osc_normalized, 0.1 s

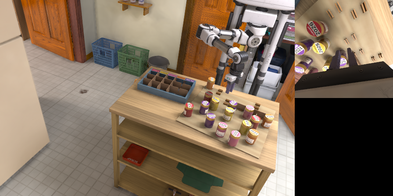R 683 -37 965, 0 -1 -100, -89 45 0, 22. Base. Camera 1989 -33 1783, -74 -30 -60, -42 91 6

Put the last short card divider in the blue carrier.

[0.004, 0.146, -0.002, -0.003, -0.004, 0.118, 0.59, 0.000, 0.000, 0.000]
